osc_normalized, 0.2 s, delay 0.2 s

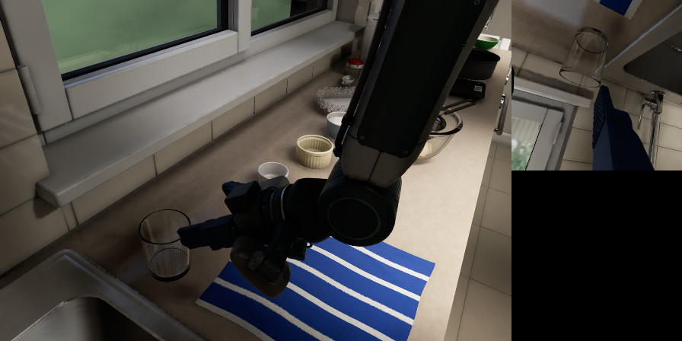R 664 113 1038, 82 14 -56, -17 98 -1, 90. Camera 398 392 1407, 43 -71 -56, -84 -54 4

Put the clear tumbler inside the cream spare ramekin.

[-0.002, -0.005, 0.002, -0.003, -0.002, 0.007, -1.00]
